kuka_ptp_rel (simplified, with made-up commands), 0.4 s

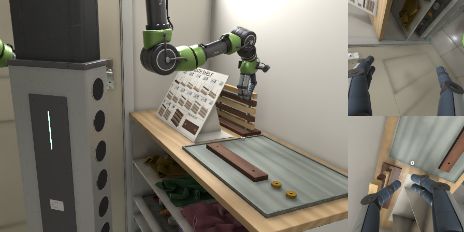R joints 45 -3 110 15 -68 157, 401 -499 192, 1 0 -100, -92 39 -2, 21, tips 0 -19 146, 12 18 147, -12 18 147. L joints -9 -48 111 0 -53 -1, 237 193 66, 76 -13 -64, -63 11 -77, 126, tips 0 75 145, 12 -74 147, -12 -74 147. Torso joints 790. Base. Camera -929 -583 475, 92 27 -28, 29 -96 2

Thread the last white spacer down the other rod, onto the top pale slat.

R: PTP_REL {A1 1.51, A2 -1.97, A3 -11.13, A4 -0.54, A5 13.06, A6 -0.31}
R: GRIP(20.1)
